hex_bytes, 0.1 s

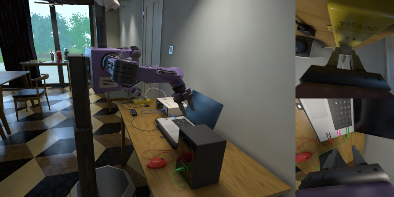R 234 350 863, 44 90 -4, 86 -41 31, 45. L -20 524 1619, 76 59 26, -30 -4 95, 35. Base. Camera 585, 1 31 95, 100 -3 0

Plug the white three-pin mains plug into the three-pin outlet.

8008008008008008008548217FF818800800800BC2800800800
